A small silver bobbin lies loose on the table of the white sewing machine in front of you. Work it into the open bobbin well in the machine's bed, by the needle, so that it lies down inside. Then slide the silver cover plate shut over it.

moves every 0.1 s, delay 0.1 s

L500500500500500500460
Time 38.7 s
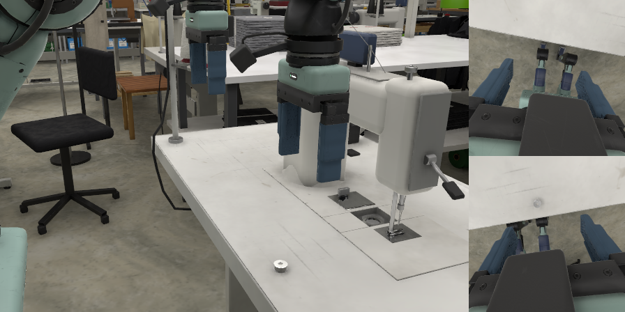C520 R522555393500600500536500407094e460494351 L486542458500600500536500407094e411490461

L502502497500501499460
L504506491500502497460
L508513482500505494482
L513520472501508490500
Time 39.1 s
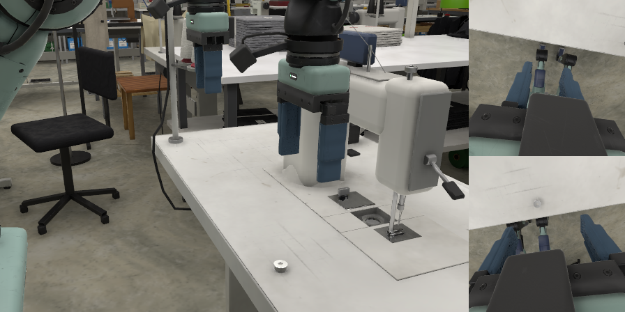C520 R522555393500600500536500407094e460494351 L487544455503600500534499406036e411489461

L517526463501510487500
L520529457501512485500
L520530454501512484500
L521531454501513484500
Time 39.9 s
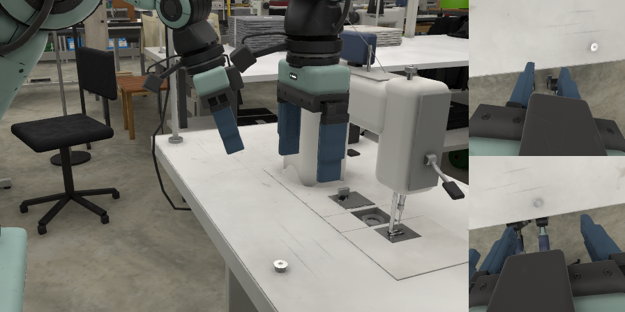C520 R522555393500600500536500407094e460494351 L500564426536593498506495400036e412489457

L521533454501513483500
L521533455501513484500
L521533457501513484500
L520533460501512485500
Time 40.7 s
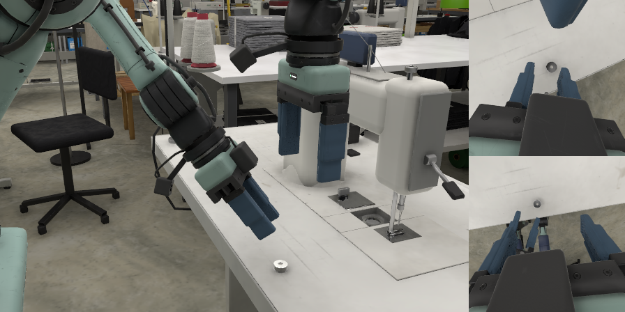C520 R522555393500600500536500407094e460494351 L512584401563577486479499402036e426493441

L505511491
hold
L502501499500501499500
hold
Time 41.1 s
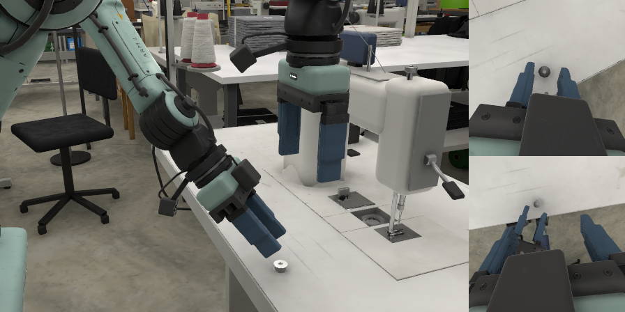C520 R522555393500600500536500407094e460494351 L514587398565575484477500403036e428494439

hold
L500500500
hold
hold
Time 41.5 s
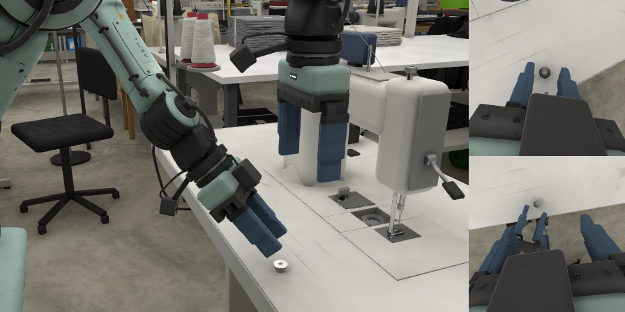C520 R522555393500600500536500407094e460494351 L514587399565574484476500403036e428494439

L503504499
L507508498
L510513498
L510515498
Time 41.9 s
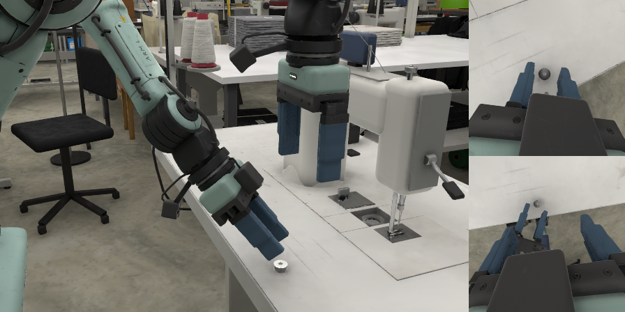C520 R522555393500600500536500407094e460494351 L515589398565574484476500403036e430496438

L507514498
L504513498
L502508499
L501505500
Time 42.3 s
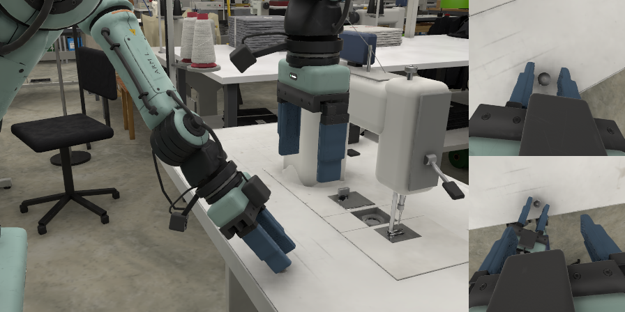C520 R522555393500600500536500407094e460494351 L517594398565574484476500403036e434499438

hold
hold
hold
L500500500500499500479
hold
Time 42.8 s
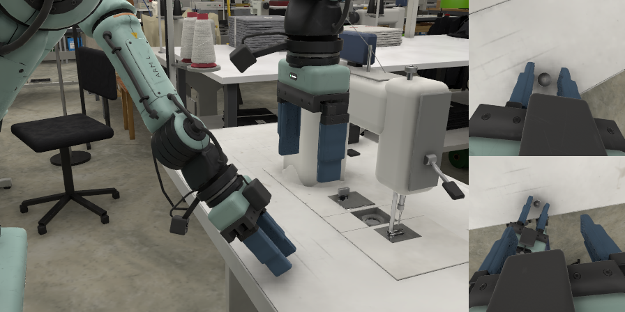C520 R522555393500600500536500407094e460494351 L517594397565574484476500403036e434499438

L500500500
hold
hold
L500500500500500500494
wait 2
L503494503
L507489508e493494495
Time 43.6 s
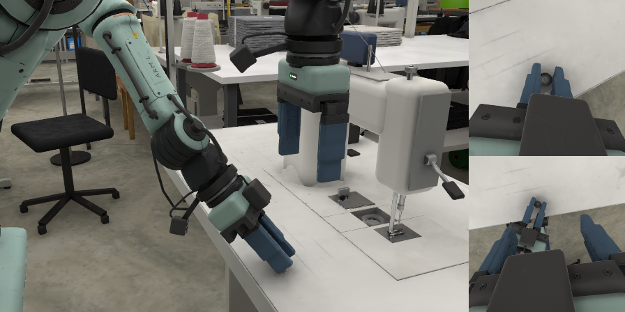C520 R522555393500600500536500407094e460494351 L517594397565574484477500403019e434499438

L516484518
L524484526
L532487535500501500500
L537491540
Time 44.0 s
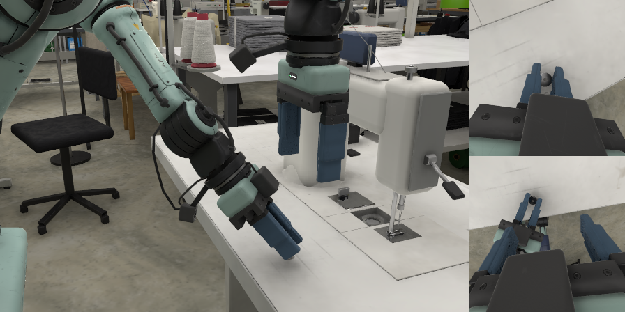C520 R522555393500600500536500407094e460494351 L523589404565575485477500403019e433498437

L540496544
L541499545
L541502545
L542503544
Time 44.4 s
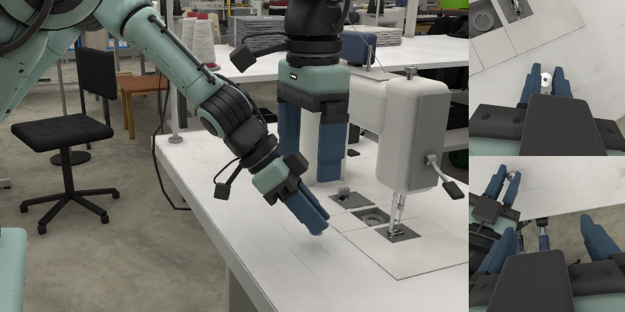C520 R522555393500600500536500407094e460494351 L536588418565575484476500403019e439507453

L542504543
L541505541
L538504536
L533504530
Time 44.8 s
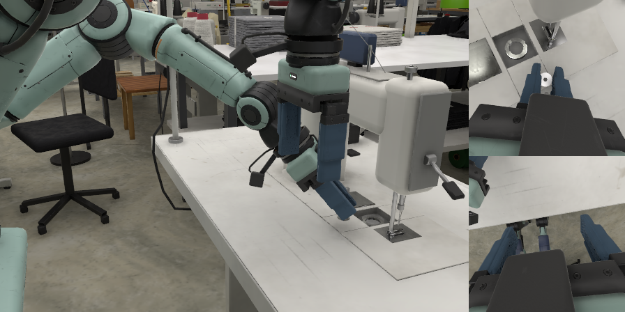C520 R522555393500600500536500407094e460494351 L550589432565575484476500403019e446521462

L526502522
L519502516
L512501509
hold
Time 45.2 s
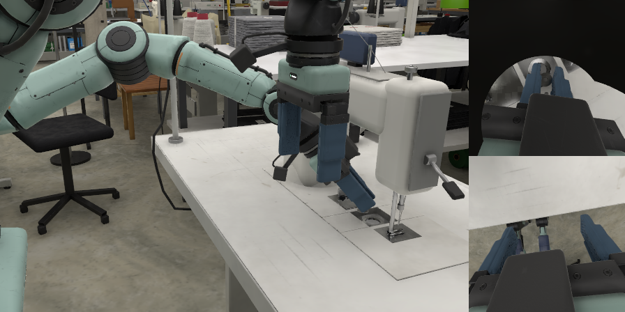C520 R522555393500600500536500407094e460494351 L559590439565574484476500403019e450529464

hold
hold
hold
L504503499
L507506498
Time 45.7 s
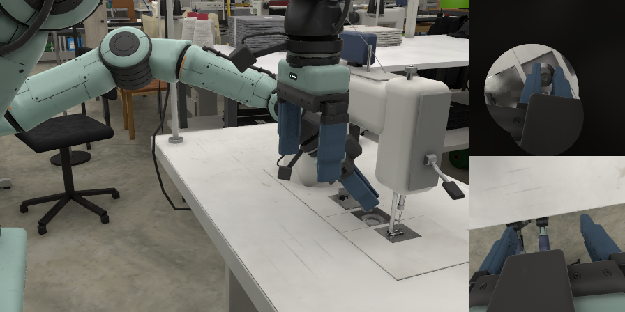C520 R522555393500600500536500407094e460494351 L560591440565574484476500403019e450530464

L509511497
L508514498
L505514499
L503512500
